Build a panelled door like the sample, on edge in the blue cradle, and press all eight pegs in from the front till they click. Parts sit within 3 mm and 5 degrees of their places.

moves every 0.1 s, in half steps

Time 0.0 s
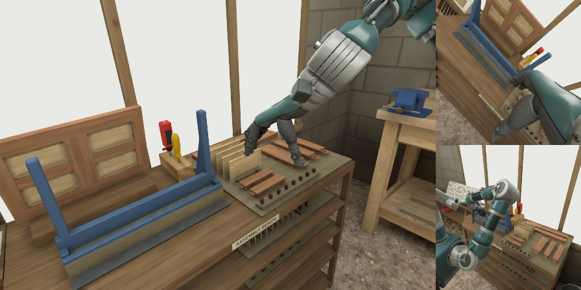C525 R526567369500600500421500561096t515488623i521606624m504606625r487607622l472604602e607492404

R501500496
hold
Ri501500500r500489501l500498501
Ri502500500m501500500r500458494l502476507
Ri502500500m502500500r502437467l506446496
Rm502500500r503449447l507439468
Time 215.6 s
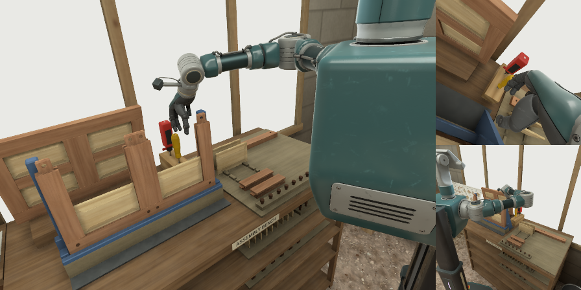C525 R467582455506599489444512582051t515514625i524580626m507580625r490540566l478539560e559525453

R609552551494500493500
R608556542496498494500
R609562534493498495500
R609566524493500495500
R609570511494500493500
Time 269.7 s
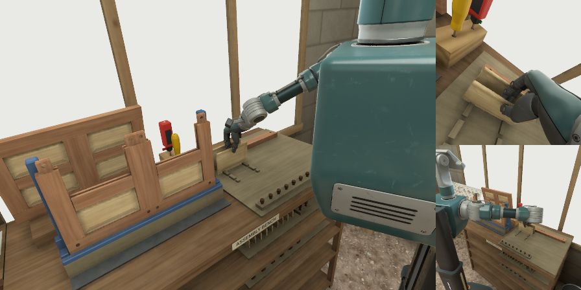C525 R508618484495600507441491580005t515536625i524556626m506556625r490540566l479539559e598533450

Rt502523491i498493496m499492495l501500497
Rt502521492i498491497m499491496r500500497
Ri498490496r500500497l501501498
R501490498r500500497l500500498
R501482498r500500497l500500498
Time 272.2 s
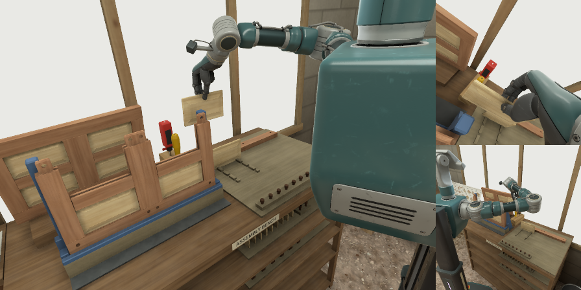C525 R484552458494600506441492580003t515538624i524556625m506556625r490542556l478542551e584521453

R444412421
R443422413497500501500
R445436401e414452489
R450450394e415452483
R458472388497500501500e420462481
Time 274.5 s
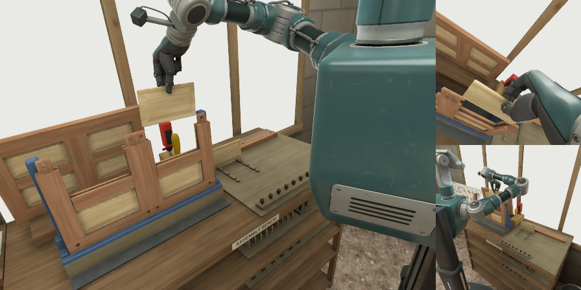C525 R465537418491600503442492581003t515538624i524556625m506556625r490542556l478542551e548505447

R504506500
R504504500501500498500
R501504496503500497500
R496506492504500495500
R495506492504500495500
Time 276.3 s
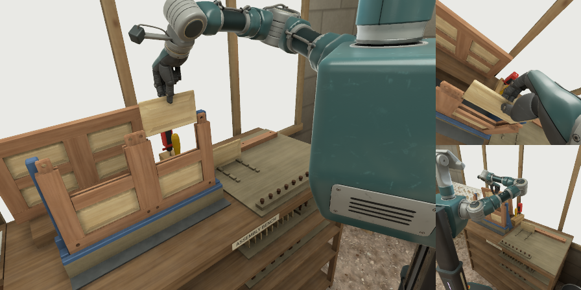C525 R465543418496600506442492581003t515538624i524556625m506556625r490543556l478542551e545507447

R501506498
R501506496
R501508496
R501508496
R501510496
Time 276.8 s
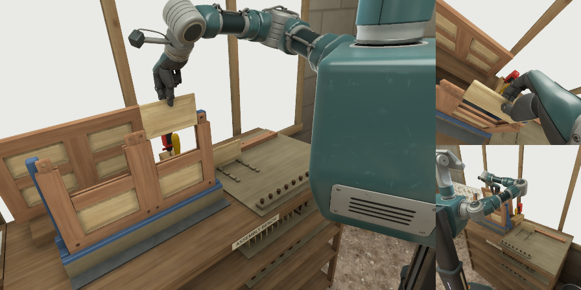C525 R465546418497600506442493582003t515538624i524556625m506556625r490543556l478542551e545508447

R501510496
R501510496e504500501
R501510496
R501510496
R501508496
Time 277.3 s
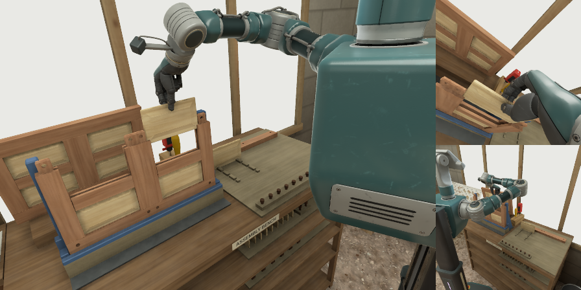C525 R465549418497600506442493581003t515538624i524556625m506556625r490543556l478542551e545508447

R501504498
hold
hold
R501502496
R501508496
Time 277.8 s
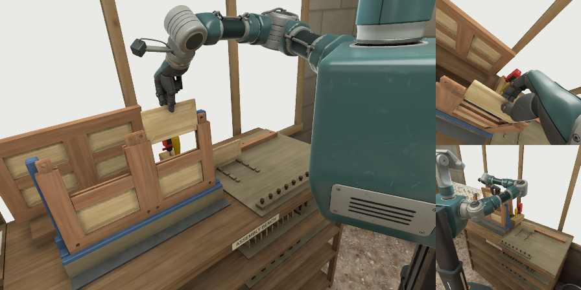C525 R465550418497600506442493582003t515538624i524556625m506556625r490543556l478542551e545509447

R501516496
R501522496
R501526496
R501528498
R501528498
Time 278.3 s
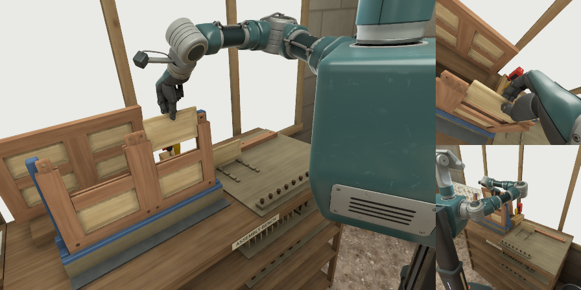C525 R465556418497600506442493582003t515538624i524556625m506556625r490543556l478542551e544512448

R500528496
R500528496
R501526496
R501524496
R501522496e503508503
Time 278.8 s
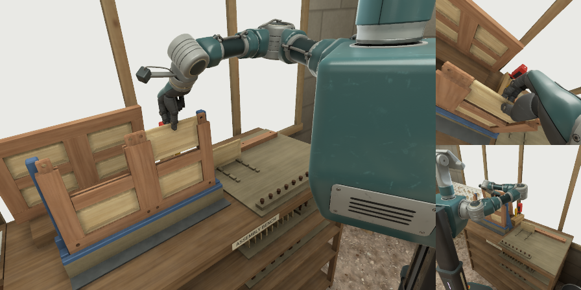C525 R465564418497600506442493582003t515538624i524556625m506556625r490543556l478542551e544516449

R501518496t503519493e505504504
R501514498e502502501
R501510496
R501506496t502514495i498492497m499492496
Rt501505499i499497499m500497499
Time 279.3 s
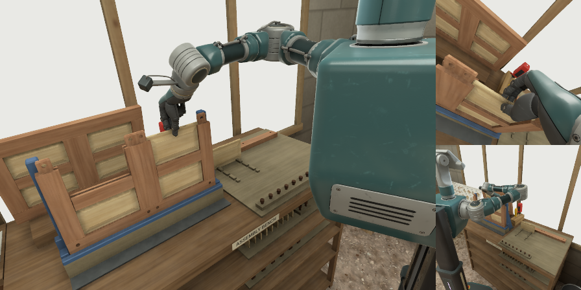C525 R465568418497600506442493582003t515538624i524556625m506556625r490543556l478542551e544517449

Rt500499500i500501500m500501500
Rt500499500
Rt500499500i500502500m500502500
Rt500498500i500502500m500502500
Rt500494500i500506500m500506500r500499501l500499501
Rt500493500i500507500m500507500r500500503l501498504
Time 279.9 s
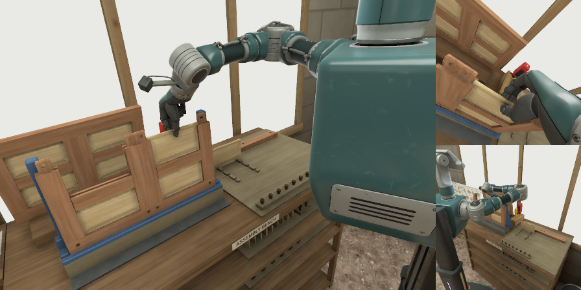C525 R465568418497600506442493582011t515534625i524560625m506560626r490543556l478542551e544517449

Ri500505500m500505500r500499504l500499503
Rr500497505l501498505
Rr500498506l500500503
Rl500500503
Rr500501503l500500502
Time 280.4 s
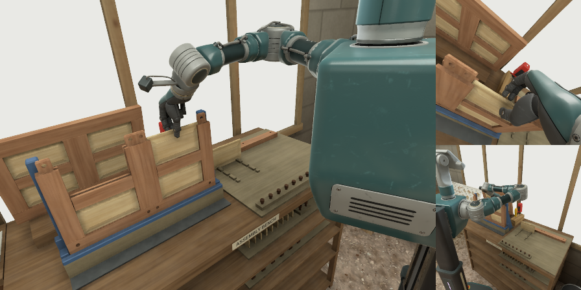C525 R465568418497600506442493582021t515529625i524565625m506565626r490540564l478540557e544517449

Rr500500502
hold
R501494498l501500501
R501486498
R501478496
R500474496l500499501
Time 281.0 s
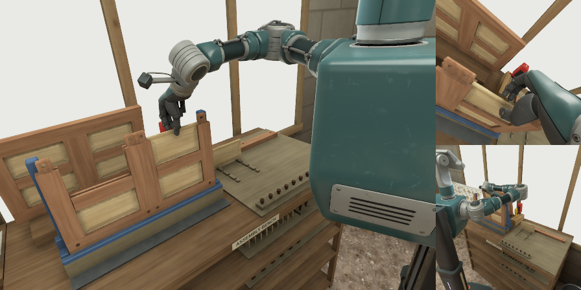C525 R465566418497600506442493582021t515529625i524565625m506565626r490540566l479540559e544516449

R500476496
R501482496
R501490498
R501494498
hold
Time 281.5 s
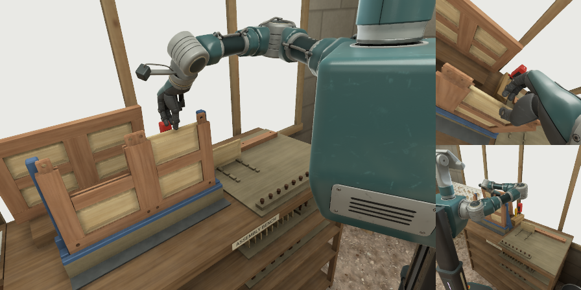C525 R465562418497600506442493582021t515529625i524565625m506565626r490540566l479539560e544514448

hold
R499498515t500502500m500499500
R499496538i500498500m500498500
R503498572499498502500
R509504597
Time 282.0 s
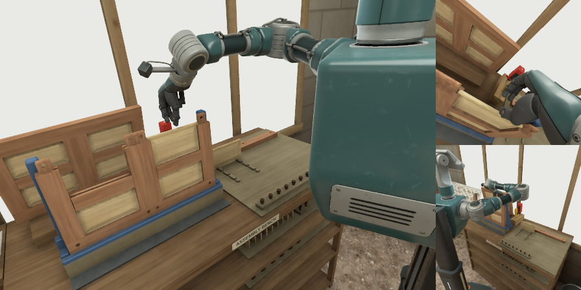C525 R464561426497600506442493581018t515531625i524564625m506564626r490540566l479539560e550516450

R518516611501500503500e578516519
R526530612
R536542610
R546554605502498501500
R553562599
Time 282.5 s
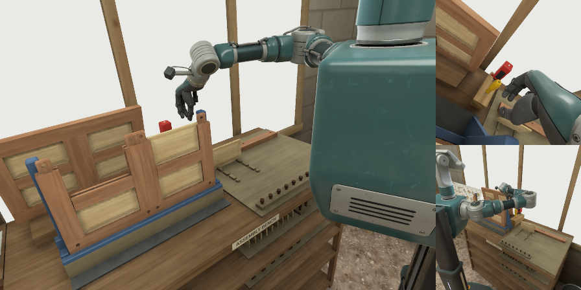C525 R472570456496600506442493581017t515531625i524563625m506563626r490540566l479539560e570522454

R556568589
R558574584501500503500e566524495
R562578579e565518492
R564582573
R565584567
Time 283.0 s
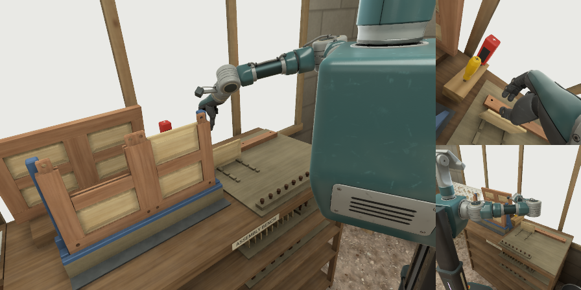C525 R488590479495600507441492580017t515531625i524563625m506563626r490540566l479539560e587529453

R563584560
R559578554
R545560538
R530538522
R512518507
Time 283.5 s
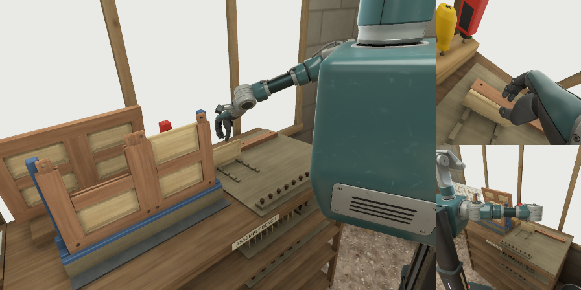C525 R501608492495600507441492580017t515531625i524563625m506563626r490540566l479539560e594532451

hold
hold
hold
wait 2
R501502498
R501508498
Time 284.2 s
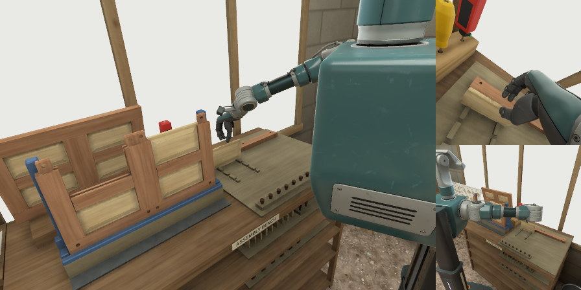C525 R502610492495600507441491580017t515531625i524563625m506563626r490540566l479539560e594533451

R501518498
R501526496
R501530496
R501528498
R501520498
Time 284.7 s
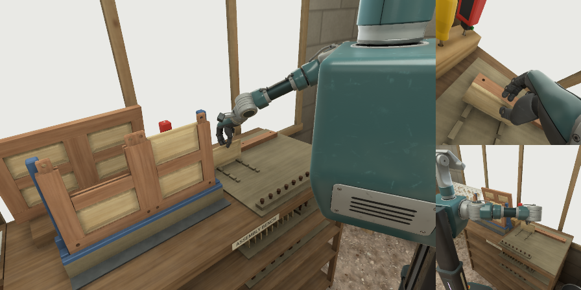C525 R501616493495600507441491580017t515531625i524563625m506563626r490540566l479539560e592534451

R501512496
R501504496
hold
hold
Rt500506500i500495500m500494500
hold
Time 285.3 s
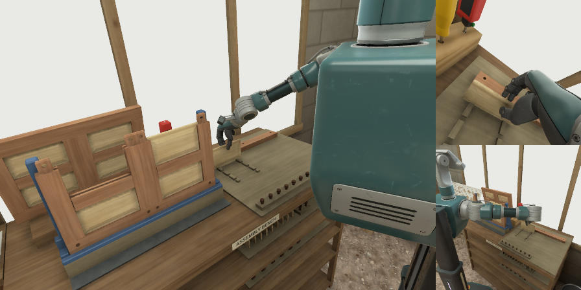C525 R502618493495600507441491580015t515532625i524562625m506562626r490540566l479539560e591535452

Rt500506500i500495500m500494500
Rt500506500i500495500m500494500
Rt500501500i500495500m500499500
Rt500503499i500499500m500498499
Rt501511496i499497498m499495497r500500499l500500499
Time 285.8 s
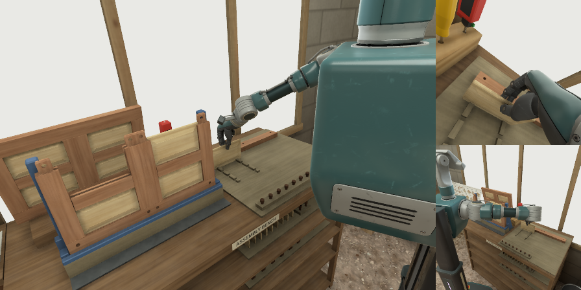C525 R502618493495600507441491580006t515535626i524556626m507557626r490540566l479539560e591535452

Rt502519493i498494497m499492496r500500497l501500497
Rt502523491i498490496m499489495
Rt502521492r500500497l501501497
Ri498490496r500500497l501501497
Rr500500497
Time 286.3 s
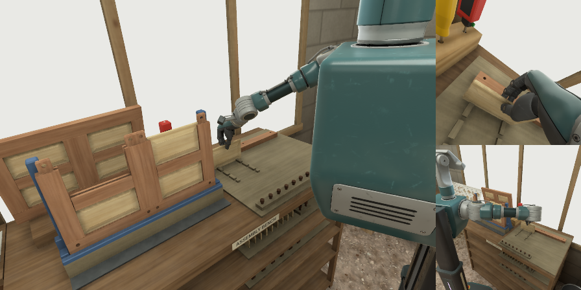C525 R502618493495600507441491580003t515538625i524556625m506556626r490540562l479540556e591535452

R501494498r500500497l500500498
R501488498
R501476498501498503500r500501497l500500498
R500466496
R500456496
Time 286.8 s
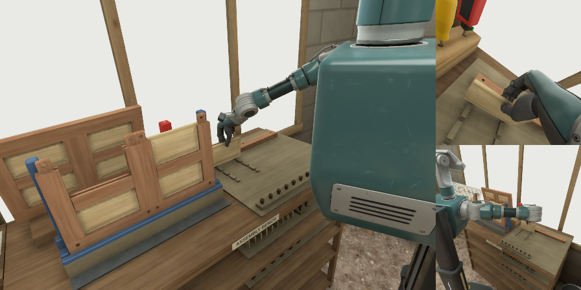C525 R502614493494600507441491580003t515538625i524556625m506556626r490541558l479540553e593534451

R501450496r499501498l500501499
R501460496
R501478498
R501494498r500502499l500501499
hold
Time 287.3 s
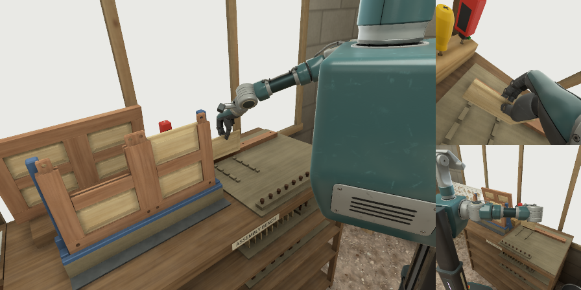C525 R502607493494600507441491580003t515538625i524556625m506556626r490541556l478541552e596533451

hold
R490486486e492492504
R480472473
R461452456500500500500
R448440438
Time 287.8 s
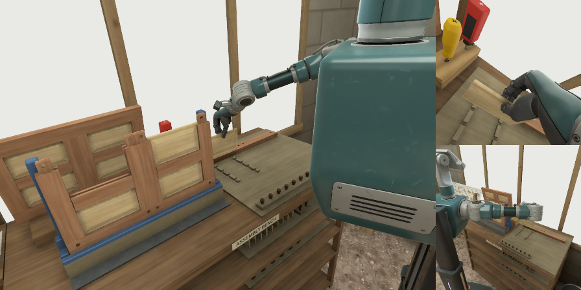C525 R498602488494600507441491580003t515538625i524556625m506556626r490543556l478542551e594531451

R436428425498500499500
R433424422
R432424419
R432424419e433476507
R431426417e425472506
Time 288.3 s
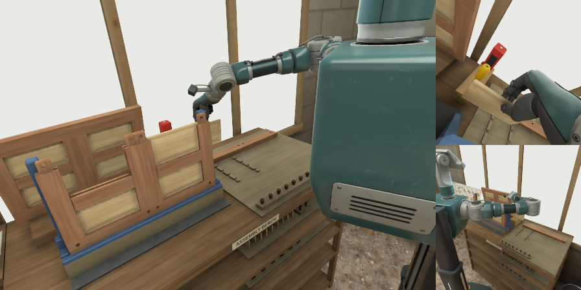C525 R482585470494600506441492580003t515538625i524556625m506556626r490543556l478542551e580527454

R431426417e420468502
R432428415e420468498
R433428415
R434432413498500499500
R432432413
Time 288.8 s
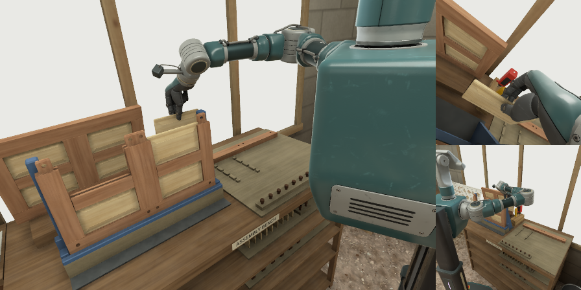C525 R463566449494600506441492580003t515538625i524556625m506556626r490543556l478542551e558519452

R433434411e406460471
R434434409e410460466
R434436407499500502500e409460457
R432440406e411466452
R433444405e410468443
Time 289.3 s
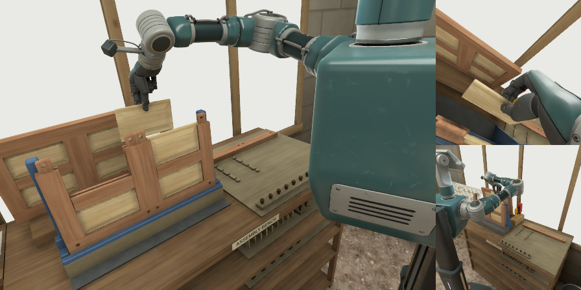C525 R445550425494600505441493580003t515538625i524556625m506556626r490543556l478542551e533509442

R434446403e413468435
R435450399499502502500e420470429
R438456398e422472422
R442466397e428480420
R448474404e438484421
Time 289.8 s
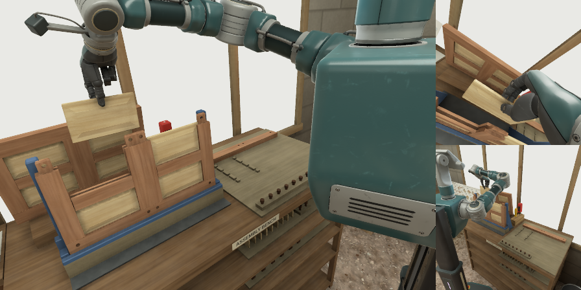C525 R427537400493600504442493581003t515538625i524556625m506556626r490543556l478542551e512501423

R463486427
R478492451
R492496476
R499498491
hold
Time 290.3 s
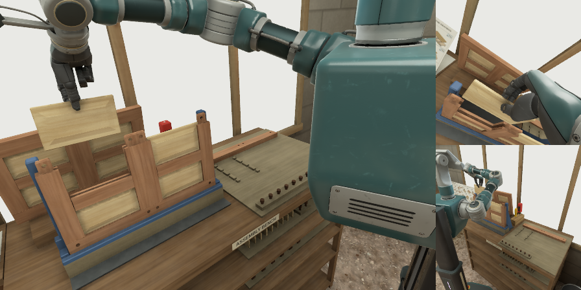C525 R420535386494600504442493581003t515538625i524556625m506556626r490543556l478542551e505499413

hold
hold
R501498496498500499500
R503500497
R503504497
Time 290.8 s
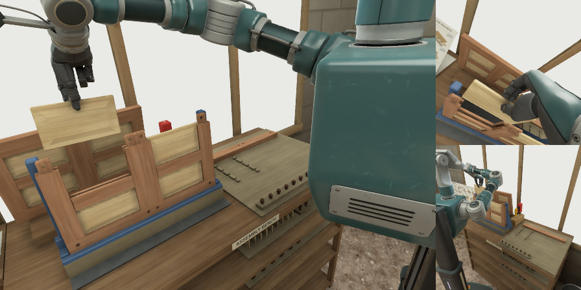C525 R420535386494600503442494581003t515538625i524556625m506556626r490543556l478542551e505500413

R506508496499498502500
R504510495
R503510497
R501510498
R504508500
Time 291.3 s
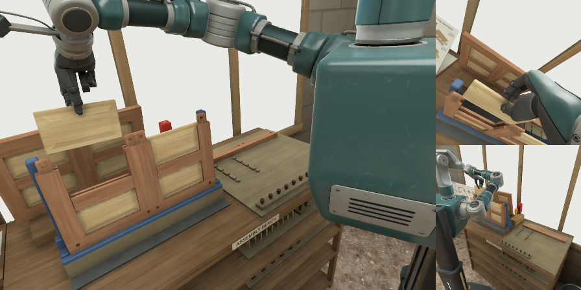C525 R421537386493600502441494581003t515538625i524556625m506556626r490543556l478542551e505501415

R506504500
R504504500503500499500
R500504496504500495500
R496506492504500495500
R496508492504500495500
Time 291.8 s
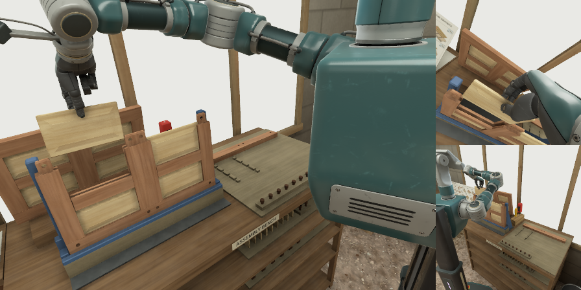C525 R421539386495600504441494580003t515538625i524556625m506556626r490543556l478542551e504502414

R498510493
R498510495501502498500
R500510496501500498500
R501510496
R501510496
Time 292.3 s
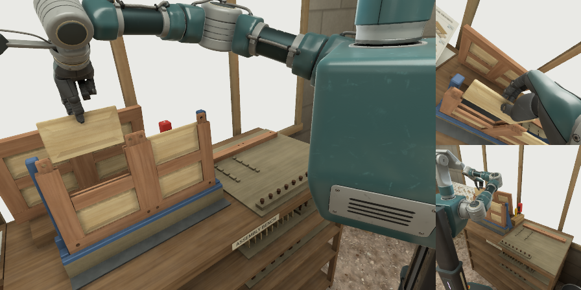C525 R420542385497600506441494580003t515538625i524556625m506556626r490543556l478542551e503503413

R501508498
R501504496
hold
hold
hold
R501500498
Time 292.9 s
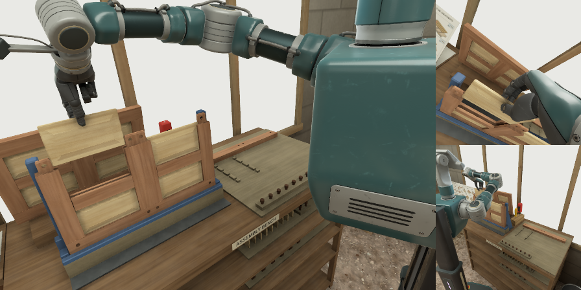C525 R420544385497600505441494580003t515538625i524556625m506556626r490543556l478542551e503504413

R501502498502502501500
R501504498
R501504496
R501506496
R503510497
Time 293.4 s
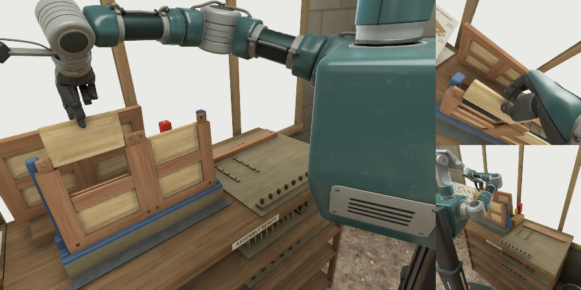C525 R420545385497600506441493581003t515538625i524556625m506556626r490543556l478542551e503504413

R503512497
R501510498e500500500
R501510498
R501510496
R501510496
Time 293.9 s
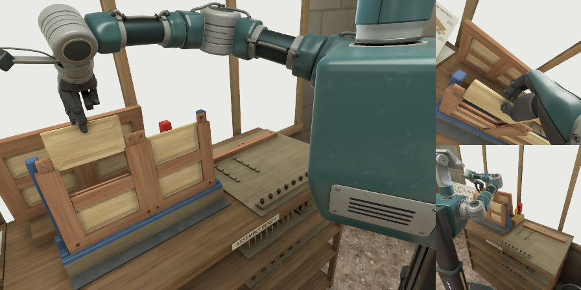C525 R420548385497600506441493581003t515538625i524556625m506556626r490543556l478542551e503505413

R501510496
hold
hold
hold
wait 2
R503498499
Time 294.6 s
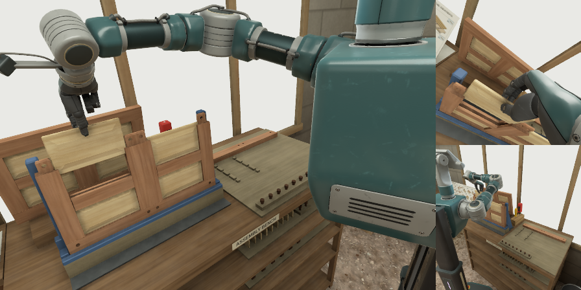C525 R420550385497600506441493581003t515538625i524556625m506556626r490543556l478542551e502506413

hold
hold
hold
R501502496
R501508496
R501516496
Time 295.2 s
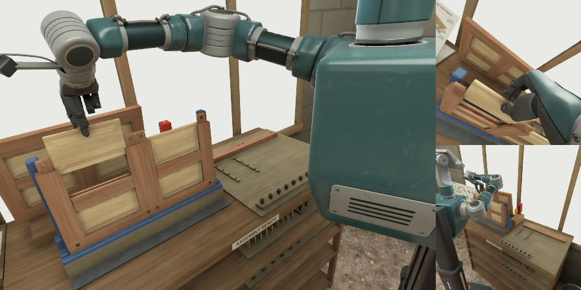C525 R420551385497600506441493581003t515538625i524556625m506556626r490543556l478542551e502506414

R501522496
R501526496
R501528496
R501528496
R501528496
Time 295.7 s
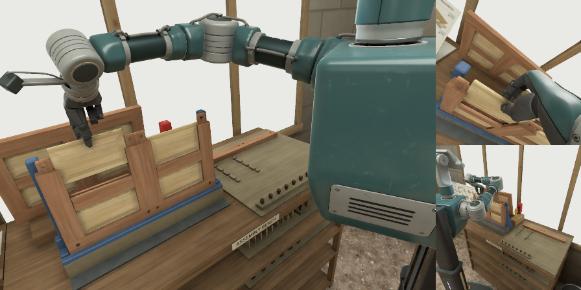C525 R420558385497600506441493581003t515538625i524556625m506556626r490543556l478542551e502510414

R501528496502498501500
R503528497
R503526497
R501522498e498508499
R501518498e498508499
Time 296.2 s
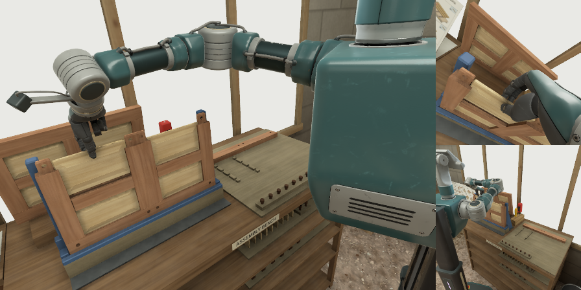C525 R420565385497600507441493580003t515538625i524556625m506556626r490543556l478542551e501514415

R501514496e498508499
R501512496e500504500
R501508496t501516495i498494498m500492496e500504500
Rt500505498i499498499m500497498
Rt500499500i500501500m500501500
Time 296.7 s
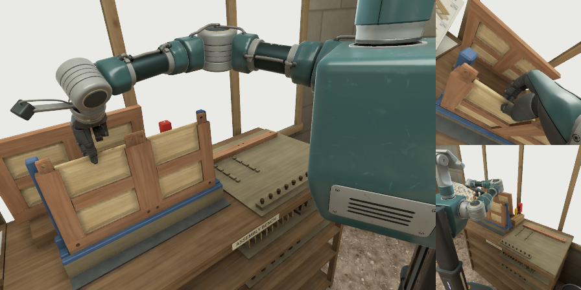C525 R420568385497600507441492580004t515537625i523556625m507556626r490543556l478542551e501515415

Rt500499500m499501500
Rt500499500i500502500m500502500
Rt500498500i500502500m500502500
Rt500494500i500506500m500506500r500499501l500499501
Rt500493500i500507500m500507500r500499502
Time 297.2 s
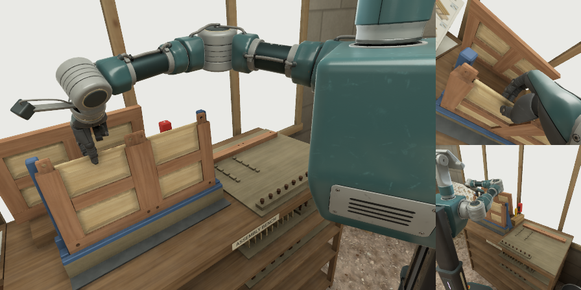C525 R420568385497600507441492580014t515532625i524561625m506561626r490542556l478541551e501515415

Ri500505500r500498506l501498505
Rr500499504l501499504
Rl501498504
Rr500498503l501499503
Rr500498504
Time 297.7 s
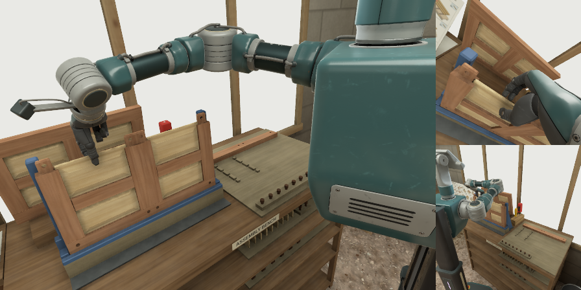C525 R420568385497600507441492580022t515528625i524565625m506566626r490540562l479539557e501515415

hold
R501498498r500500502l500500502
R501492498r500501501
R501486496r500501501
R501478496r500501501
